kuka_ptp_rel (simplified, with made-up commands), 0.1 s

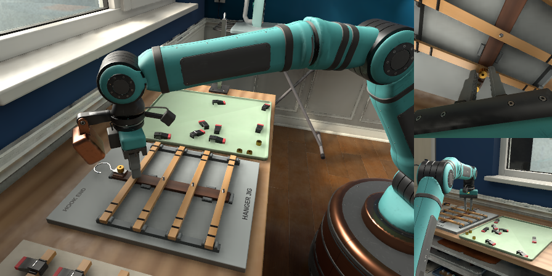R joints -18 35 64 0 81 -11, 946 289 51, 0 -1 -100, -49 87 0, 23. Base. Camera 738 764 467, 7 -83 -55, -99 -12 4

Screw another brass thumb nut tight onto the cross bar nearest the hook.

PTP_REL {A1 0.11, A2 0.11, A3 -0.22, A4 0.36, A5 0.30, A6 -12.47}
